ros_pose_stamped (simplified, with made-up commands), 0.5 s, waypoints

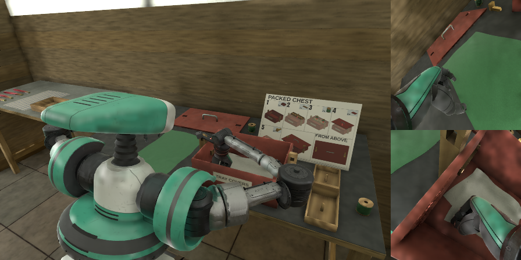R 475 -82 822, -43 11 -90, 90 8 -42, 0, tips 9 43 122, 18 44 123, 6 44 67, -10 41 60, -22 40 55. L 602 358 853, 0 0 -100, -97 22 0, 44, tips 15 -6 124, 15 -87 125, 6 -44 74, -10 -40 66, -21 -39 59. Base. Camera -276 -453 1499, 76 46 -47, 49 -87 -6
right_pose: {position: {x: 0.4747, y: -0.0819, z: 0.8224}, orientation: {x: -0.670, y: -0.706, z: 0.111, w: 0.199}}
right_gripper: {position: 0.0000}
right_thumb: {thumb_x: 0.0094, thumb_y: 0.0429, thumb_z: 0.1223}
right_index: {index_x: 0.0179, index_y: 0.0439, index_z: 0.1229}
right_middle: {middle_x: 0.0064, middle_y: 0.0437, middle_z: 0.0675}
right_ring: {ring_x: -0.0098, ring_y: 0.0415, ring_z: 0.0599}
right_little: {little_x: -0.0217, little_y: 0.0405, little_z: 0.0546}
left_pose: {position: {x: 0.6024, y: 0.3575, z: 0.8531}, orientation: {x: -0.623, y: 0.782, z: 0.002, w: 0.000}}
left_gripper: {position: 0.0445}
left_thumb: {thumb_x: 0.0151, thumb_y: -0.0062, thumb_z: 0.1242}
left_index: {index_x: 0.0155, index_y: -0.0875, index_z: 0.1254}
left_middle: {middle_x: 0.0061, middle_y: -0.0439, middle_z: 0.0744}
left_ring: {ring_x: -0.0102, ring_y: -0.0403, ring_z: 0.0661}
left_little: {little_x: -0.0212, little_y: -0.0392, little_z: 0.0593}
base: {forward: 0.0000, left: 0.0000, turn_left: 0.000}

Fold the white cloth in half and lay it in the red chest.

right_pose: {position: {x: 0.4749, y: -0.0819, z: 0.8197}, orientation: {x: -0.671, y: -0.706, z: 0.110, w: 0.199}}
right_thumb: {thumb_x: 0.0194, thumb_y: 0.0782, thumb_z: 0.1030}
right_index: {index_x: 0.0241, index_y: 0.0148, index_z: 0.1030}
right_middle: {middle_x: 0.0062, middle_y: 0.0454, middle_z: 0.0635}
right_ring: {ring_x: -0.0098, ring_y: 0.0422, ring_z: 0.0571}
right_little: {little_x: -0.0218, little_y: 0.0422, little_z: 0.0514}
left_pose: {position: {x: 0.6016, y: 0.3568, z: 0.8535}, orientation: {x: -0.625, y: 0.781, z: -0.001, w: 0.006}}
left_thumb: {thumb_x: 0.0152, thumb_y: -0.0060, thumb_z: 0.1242}
left_index: {index_x: 0.0155, index_y: -0.0877, index_z: 0.1254}
left_middle: {middle_x: 0.0058, middle_y: -0.0432, middle_z: 0.0737}
left_ring: {ring_x: -0.0102, ring_y: -0.0403, ring_z: 0.0663}
left_little: {little_x: -0.0217, little_y: -0.0388, little_z: 0.0584}
base: {forward: -0.0001, left: -0.0004, turn_left: 0.000}
